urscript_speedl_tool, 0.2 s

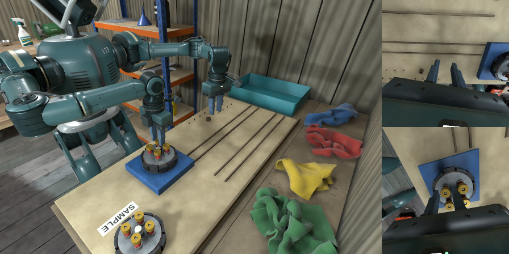R -120 445 582, -1 100 0, 74 0 -67, 30. L 93 403 717, 0 100 -1, -79 -1 -62, 28. Base. Camera 567, -1 56 83, 100 1 0

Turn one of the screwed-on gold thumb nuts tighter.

speedl(in_tool([0.001, -0.001, -0.050, -0.01, -0.01, -1.52]), a=5) # right
rq_move(171) # right
speedl(in_tool([0.000, 0.000, 0.000, 0.00, 0.00, 0.00]), a=5) # left
rq_move(190) # left
set_base([0.000, 0.000, 0.00])
